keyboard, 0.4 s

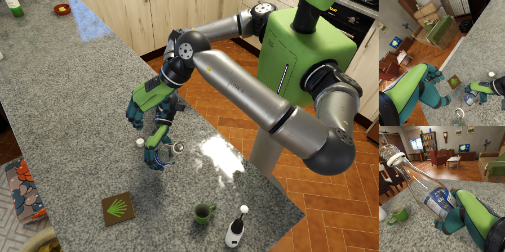R -77 777 478, 36 72 -59, -78 -12 -62, 29, tips 17 24 122, 20 69 123, 4 67 124, -13 75 120, -28 84 109. L -96 509 460, 1 100 0, 98 -1 20, 47, tips 15 -16 124, 21 -77 125, 4 -77 125, -13 -78 121, -28 -81 110. Camera 1778, 0 77 64, 100 0 0

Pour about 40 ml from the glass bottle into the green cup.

R> d8 f18 s45 i10 q1 j10 x15 little 0 -1 0
